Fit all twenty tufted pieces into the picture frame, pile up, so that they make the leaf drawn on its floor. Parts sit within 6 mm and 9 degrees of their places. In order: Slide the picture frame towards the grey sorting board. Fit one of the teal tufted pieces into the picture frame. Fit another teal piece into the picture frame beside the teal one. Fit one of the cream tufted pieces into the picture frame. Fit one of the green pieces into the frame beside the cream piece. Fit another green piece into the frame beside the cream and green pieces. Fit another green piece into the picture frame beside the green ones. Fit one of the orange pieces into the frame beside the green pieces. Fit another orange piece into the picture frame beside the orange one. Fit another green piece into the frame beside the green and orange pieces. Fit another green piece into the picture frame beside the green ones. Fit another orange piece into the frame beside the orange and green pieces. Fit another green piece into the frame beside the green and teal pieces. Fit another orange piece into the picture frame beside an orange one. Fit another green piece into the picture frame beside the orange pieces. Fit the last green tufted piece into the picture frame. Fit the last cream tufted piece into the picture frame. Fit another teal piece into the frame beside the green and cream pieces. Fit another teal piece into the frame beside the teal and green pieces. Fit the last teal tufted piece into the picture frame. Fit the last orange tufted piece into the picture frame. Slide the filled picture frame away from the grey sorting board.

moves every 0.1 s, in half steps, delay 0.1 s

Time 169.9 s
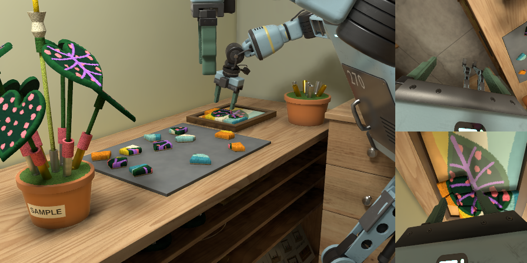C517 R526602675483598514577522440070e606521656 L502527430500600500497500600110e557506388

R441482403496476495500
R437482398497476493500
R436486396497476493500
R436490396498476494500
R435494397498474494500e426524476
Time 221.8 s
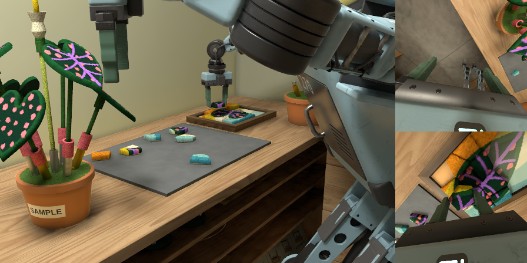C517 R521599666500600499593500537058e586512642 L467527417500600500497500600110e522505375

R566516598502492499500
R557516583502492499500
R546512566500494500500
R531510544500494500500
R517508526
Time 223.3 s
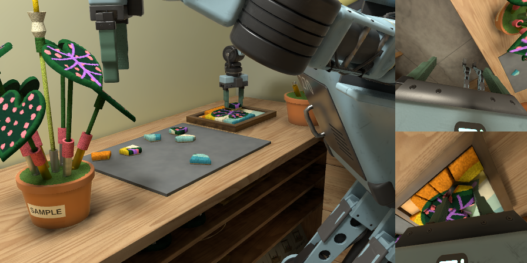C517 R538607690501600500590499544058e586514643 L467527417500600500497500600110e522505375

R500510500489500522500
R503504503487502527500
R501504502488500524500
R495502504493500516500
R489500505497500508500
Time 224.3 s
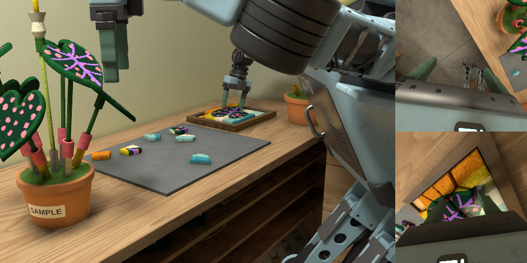C517 R536609691479597489587523543075e586517643 L467527417500600500497500600110e522505375

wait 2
R500492500
R502484499
R502476499e516496498
R499472498
R492476490501498497500
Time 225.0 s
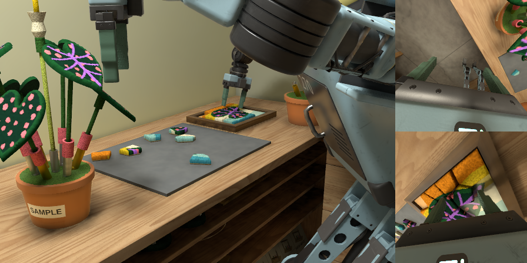C517 R537606691480597489587523543075e588516643 L467527417500600500497500600110e522505375

R481484475501494497500
R466484460502490495500
R456484444504486494500
R442484426504486494500
R431484414504486494500
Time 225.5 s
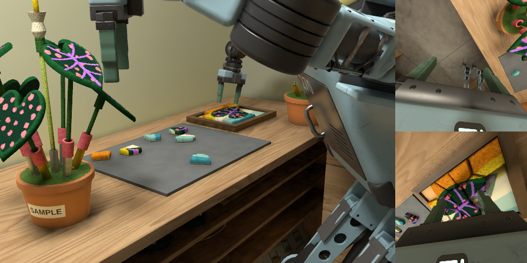C517 R530601683484598490585519549075e590513642 L467527417500600500497500600110e522505375

R426486407504486494500e480504504
R426490407504486494500e470512506
R426494407504486494500e464518506
R426502407504486494500
R424506408504486494500
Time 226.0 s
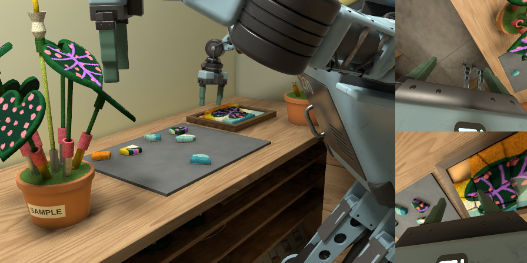C517 R511598659491599493579511561075e584514643 L467527417500600500497500600110e522505375

R426512409504488494500
R427514411505488496500
R431516414505486496500
R442516426504486494500
R455516443505488496500
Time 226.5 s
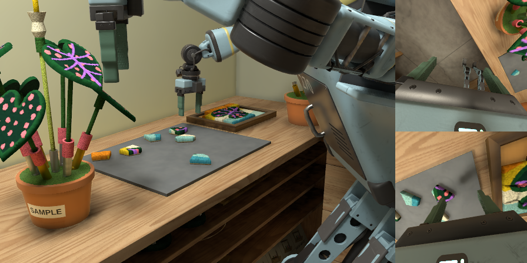C517 R493600637496600497572505569075e566523643 L467527417500600500497500600110e522505375

R470514463503490497500
R483510479503492497500
R493504492
R498502496
hold
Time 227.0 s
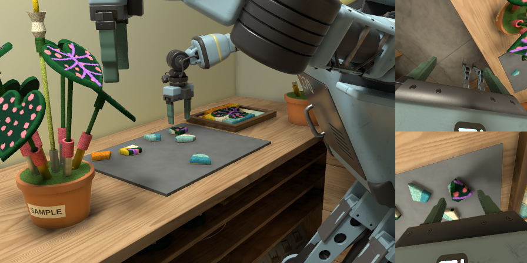C517 R483604626500600500565500576075e556529641 L467527417500600500497500600110e522505375

hold
hold
hold
R501500502
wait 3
R503516497500502500500
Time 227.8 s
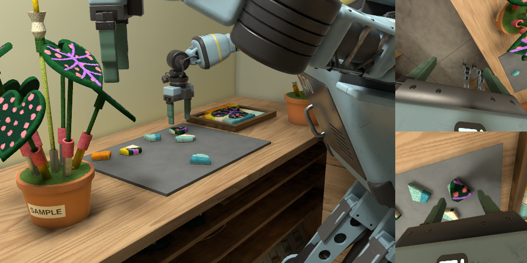C517 R484604626500600500565500576075e556528641 L467527417500600500497500600110e522505375

R505532496500504500500
R503538497
R499534498
R499526498
R500518500
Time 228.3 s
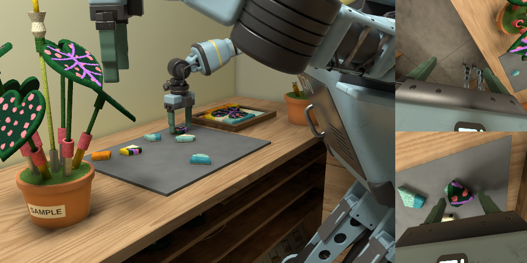C517 R484612625500600500566500575075e555530640 L467527417500600500497500600110e522505375

hold
hold
hold
R500500500500500500483
hold
hold
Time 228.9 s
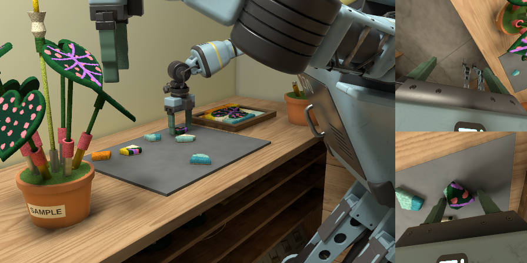C517 R484613625500600500566500575075e555531640 L467527417500600500497500600110e522505375

hold
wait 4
R500494500
R500488500
R500478500
R500470500
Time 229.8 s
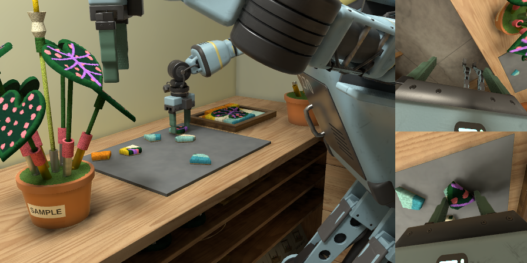C517 R484612625500600500566500575060e555531640 L467527417500600500497500600110e522505375

R500468500
R500476500
R500484500
hold
hold
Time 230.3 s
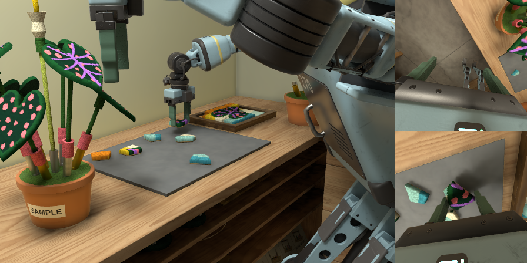C517 R484606625500600500566500575060e556529641 L467527417500600500497500600110e522505375

hold
R504498505500486500500
R511494511500472500500
R522490521500460500500
R531488528500450500500
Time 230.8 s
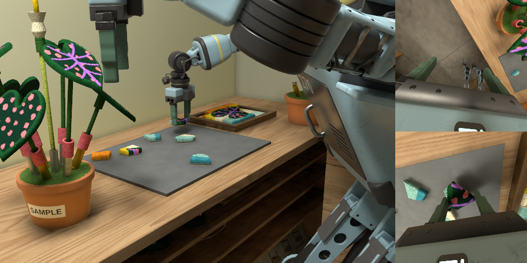C517 R485605627500600500559500581060e558528641 L467527417500600500497500600110e522505375

R540486535500444500500
R545486542500444500500
R548488545500444500500
R549488547500444500500
R549490547502444499500
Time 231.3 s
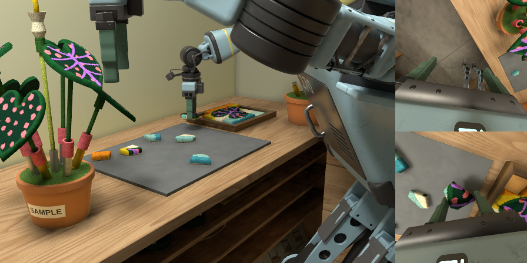C517 R496601636500600500513500599060e568522643 L467527417500600500497500600110e522505375

R548492545503444501500e548480502
R548494545500442500500
R549492547500442500500
R551496546500444500500
R549498547500444500500
